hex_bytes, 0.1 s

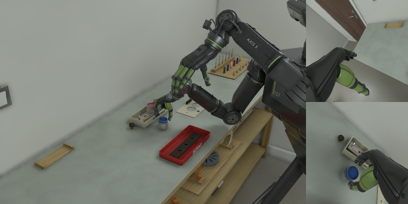R 54 817 1427, 0 100 1, -82 -1 58, 58, tips 15 11 124, 24 83 126, 6 83 125, -9 40 66, -21 39 60. L 125 434 958, 0 100 0, 95 0 33, 96, tips 15 12 123, 21 -106 124, 4 -106 125, -13 -107 122, -28 -104 102. Base. Camera 885, 0 46 89, 100 0 0

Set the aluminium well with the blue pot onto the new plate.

7FF802823800800800664800800800800800800800800800800800800800800800800800800800800800000800800800800800800800800800800800800800800800800800800
